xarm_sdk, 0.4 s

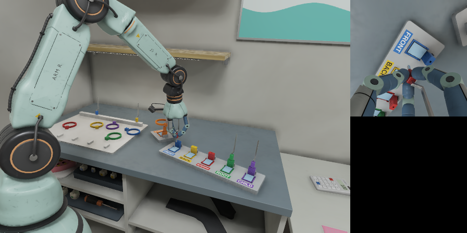R 406 -234 109, 17 -2 -99, 96 -23 17, 7, tips 0 -8 147, 12 7 145, -12 6 145. Base. Camera -365 -470 487, 89 28 -35, 31 -95 4
arm.set_servo_cartesian([406.3, -234.1, 109.0, 170.3, -0.9, 76.5])
arm.set_gripper_position(43)
arm.move_thumb(0.0, -7.5, 147.3)
arm.move_index(12.3, 6.6, 145.1)
arm.move_middle(-11.7, 6.2, 144.9)
base.move(0.0, 0.0, 0.0)

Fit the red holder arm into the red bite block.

arm.set_servo_cartesian([394.7, -332.2, 112.0, 170.4, -0.8, 74.1])
arm.set_gripper_position(0)
arm.move_thumb(0.0, -0.4, 144.0)
arm.move_index(1.8, 1.6, 139.0)
arm.move_middle(0.1, 1.2, 138.3)
